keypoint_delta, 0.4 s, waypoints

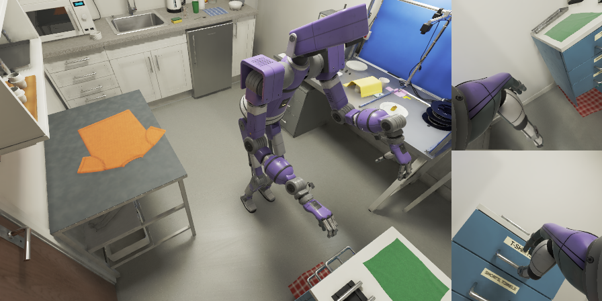R 435 936 386, 35 73 -59, 37 -69 -62, 35, tips 15 22 124, 21 72 126, 4 72 125, -12 72 122. L 761 844 638, 0 100 0, -52 0 85, 96, tips 15 12 123, 21 -106 124, 4 -106 125, -13 -107 122. Base. Camera 973, 0 75 66, 100 0 0

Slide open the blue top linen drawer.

R514539465513485478510467483t500500500i500500500m500500500 L500500500
